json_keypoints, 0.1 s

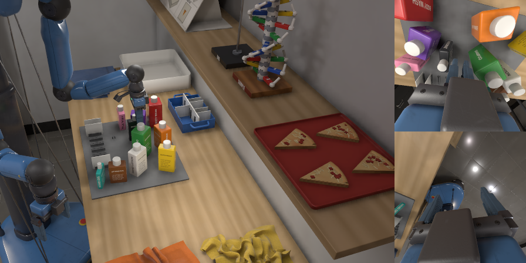R 439 -299 152, 0 0 -100, 0 -100 0, 94. L 344 334 146, 2 2 -100, 72 -70 1, 14. Base. Camera 1169 -848 1133, -33 73 -59, 90 44 4
{"right": {"points": [438.9, -298.7, 272.1, 438.8, -241.8, 152.0, 438.8, -355.8, 152.1]}, "left": {"points": [341.4, 331.9, 265.9, 356.2, 321.9, 146.0, 332.0, 345.5, 145.8]}, "base": [0.0, 0.0, 0.000]}

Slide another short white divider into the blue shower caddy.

{"left": {"points": [315.3, 286.6, 262.6, 330.0, 276.0, 142.8, 305.7, 299.5, 142.5]}}
